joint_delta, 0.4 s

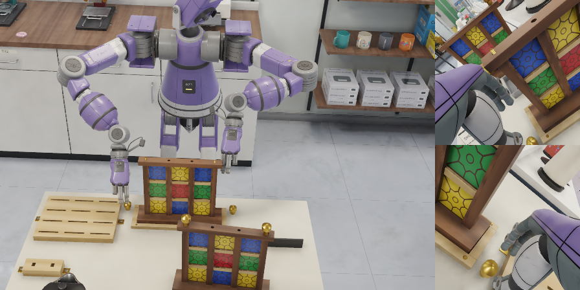R joints 107 50 -124 104 34 -42 83, 514 -205 68, 0 0 -100, 100 9 0, 41, tips 15 19 125, 24 75 126, 6 76 126, -10 40 66. L joints 109 54 -100 121 49 -67 72, 492 155 206, 2 1 -100, -100 8 -2, 42, tips 15 -19 124, 23 -76 126, 6 -75 125, -10 -40 66. Torso joints 492. Base. Camera 2001 85 1367, -81 2 -58, -1 100 5

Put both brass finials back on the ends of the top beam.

R498499500499499500501500t500500500i500500500m500500500r500500500 L411519443387427677436499t500500500i500500500r500500500 B500500500
